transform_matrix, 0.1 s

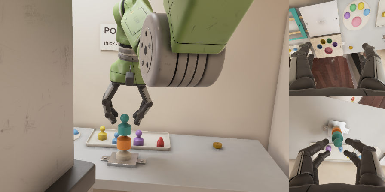R 415 -7 894, 9 8 -99, -34 94 4, 42, tips 18 -28 147, 18 30 147, -18 26 146, -18 -26 146. L 387 344 987, 0 0 -100, 0 -100 0, 126, tips 18 74 147, 18 -74 147, -18 -74 147, -18 74 147. Base. Camera -271 -229 1115, 94 24 -23, 26 -97 4
right matrix: -0.936 -0.340 0.093 0.415 -0.334 0.939 0.079 -0.007 -0.114 0.043 -0.993 0.894; gripper: 0.042; thumb: 0.018 -0.028 0.147; index: 0.018 0.030 0.147; middle: -0.018 0.026 0.146; ring: -0.018 -0.026 0.146
left matrix: 1.000 0.000 -0.001 0.387 0.000 -1.000 0.000 0.344 -0.001 0.000 -1.000 0.987; gripper: 0.126; thumb: 0.018 0.074 0.147; index: 0.018 -0.074 0.147; middle: -0.018 -0.074 0.147; ring: -0.018 0.074 0.147
base: 0.000 0.000 0.000

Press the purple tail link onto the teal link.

right matrix: -0.936 -0.340 0.093 0.418 -0.334 0.939 0.079 -0.008 -0.114 0.043 -0.993 0.897; gripper: 0.040; thumb: 0.019 -0.028 0.146; index: 0.018 0.028 0.146; middle: -0.018 0.028 0.147; ring: -0.018 -0.028 0.147
left matrix: 1.000 0.000 -0.002 0.387 0.000 -1.000 0.000 0.344 -0.002 0.000 -1.000 0.987
